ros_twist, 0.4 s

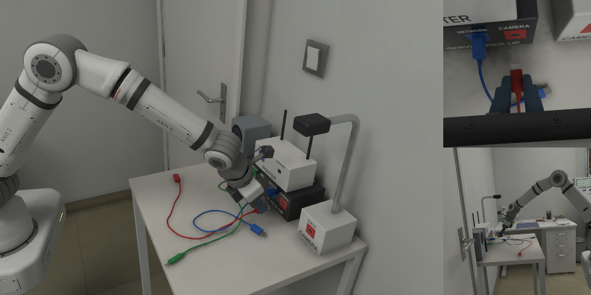R 727 -113 59, 50 13 -86, 26 -97 0, 16. Camera 476 -758 605, 19 85 -48, 98 -19 4

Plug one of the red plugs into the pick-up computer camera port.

twist: {linear: {x: 0.016, y: 0.002, z: -0.002}, angular: {x: 0.00, y: 0.00, z: -0.01}}
gripper: {position: 0.000}
